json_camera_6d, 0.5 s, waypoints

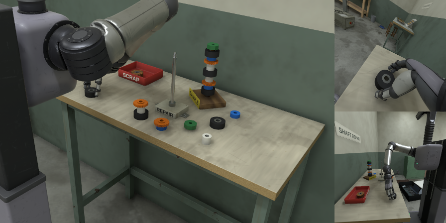R -278 -80 1309, -31 91 27, -61 -41 68, 62, tips 12 2 105, 20 77 106, 5 76 105, -8 34 56. Base. Camera 1396, 4 -87 -48
{"arm": {"position": [-0.278, -0.080, 1.309], "rotation": [-0.730, -0.047, -0.682, -0.610, -0.406, 0.680], "gripper": 0.062, "thumb": [0.012, 0.002, 0.105], "index": [0.020, 0.077, 0.106], "middle": [0.005, 0.076, 0.105], "ring": [-0.008, 0.034, 0.056]}, "base": [0.000, 0.000, 0.000]}

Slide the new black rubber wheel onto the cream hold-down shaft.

{"arm": {"position": [-0.279, -0.076, 1.312], "rotation": [-0.730, -0.046, -0.682, -0.610, -0.407, 0.680], "gripper": 0.053, "thumb": [0.013, 0.008, 0.105], "index": [0.020, 0.070, 0.106], "middle": [0.005, 0.068, 0.105], "ring": [-0.008, 0.034, 0.056]}, "base": [0.000, 0.000, 0.000]}
